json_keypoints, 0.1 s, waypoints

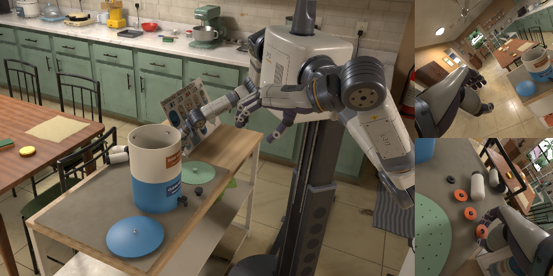R 367 -461 834, -2 -9 -100, 97 -25 0, 31, tips 15 24 124, 24 69 125, 6 70 125, -10 40 58, -21 40 53. L 394 429 1432, 30 -28 -91, -66 63 -41, 50, tips 15 -14 125, 21 -79 125, 4 -79 125, -13 -80 121, -27 -82 110. Base. Camera 707 1023 1776, -28 -83 -49, -95 31 3
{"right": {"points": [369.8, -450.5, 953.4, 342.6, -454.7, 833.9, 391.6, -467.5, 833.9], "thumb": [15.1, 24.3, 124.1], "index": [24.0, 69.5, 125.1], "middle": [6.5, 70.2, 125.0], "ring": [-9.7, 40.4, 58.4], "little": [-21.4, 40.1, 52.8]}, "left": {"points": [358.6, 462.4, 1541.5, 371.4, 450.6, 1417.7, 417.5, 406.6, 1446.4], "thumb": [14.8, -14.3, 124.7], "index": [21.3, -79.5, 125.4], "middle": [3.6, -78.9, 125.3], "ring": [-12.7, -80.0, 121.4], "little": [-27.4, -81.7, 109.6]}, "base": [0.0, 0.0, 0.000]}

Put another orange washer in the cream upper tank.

{"right": {"points": [404.4, -443.1, 1008.9, 384.4, -448.4, 889.4, 418.6, -457.0, 889.2], "thumb": [15.1, 27.1, 124.1], "index": [23.4, 68.1, 124.8], "middle": [6.5, 68.9, 124.9], "ring": [-9.7, 41.8, 59.8], "little": [-21.4, 40.6, 54.4]}, "left": {"points": [358.7, 462.9, 1541.4, 371.9, 450.9, 1417.8, 417.8, 407.0, 1446.6], "thumb": [14.7, -14.4, 124.7], "index": [21.3, -79.4, 125.4], "middle": [3.7, -78.6, 125.3], "ring": [-12.6, -80.0, 121.6], "little": [-27.5, -81.8, 109.5]}, "base": [-0.1, 0.1, 0.000]}
